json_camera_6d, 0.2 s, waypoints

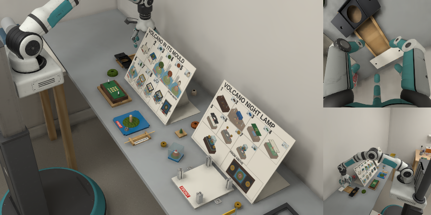R -86 -351 2358, -1 77 64, 87 -31 39, 100, tips 0 -58 147, 55 -18 147, 34 47 147, -34 47 147, -55 -18 147. Base. Camera 2196, 0 -77 -64
{"arm": {"position": [-0.086, -0.351, 2.358], "rotation": [-0.501, -0.559, 0.661, 0.866, -0.314, 0.390], "gripper": 0.100, "thumb": [0.000, -0.058, 0.147], "index": [0.055, -0.018, 0.147], "middle": [0.034, 0.047, 0.147], "ring": [-0.034, 0.047, 0.147], "little": [-0.055, -0.018, 0.147]}, "base": [0.000, 0.000, 0.000]}

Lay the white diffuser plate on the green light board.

{"arm": {"position": [-0.063, -0.347, 2.372], "rotation": [-0.501, -0.555, 0.665, 0.866, -0.319, 0.386], "gripper": 0.100, "thumb": [0.000, -0.058, 0.147], "index": [0.055, -0.018, 0.147], "middle": [0.034, 0.047, 0.146], "ring": [-0.034, 0.048, 0.146], "little": [-0.055, -0.018, 0.147]}, "base": [0.000, 0.000, 0.000]}
